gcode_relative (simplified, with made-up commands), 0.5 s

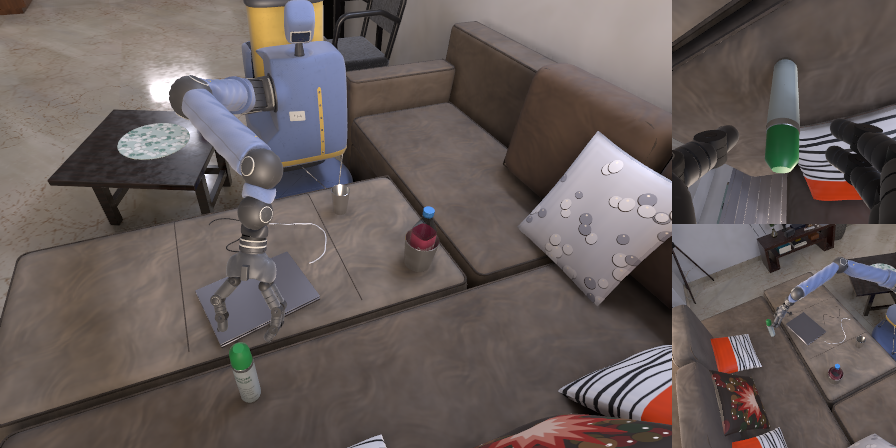R 1129 -454 217, 50 -28 -82, 49 87 0, 90, tips 0 -57 177, 15 56 178, -15 55 178. Camera 1680 -455 1018, -68 26 -68, 35 94 1

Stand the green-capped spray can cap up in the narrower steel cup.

G91 G1 X36.8 Y-21.2 Z-60.6 A0.0 B0.0 C-0.5 S72.6
M100 (thumb) 0.0 5.7 0.0
M100 (index) 0.0 -5.8 0.0
M100 (middle) 0.0 -5.0 0.0
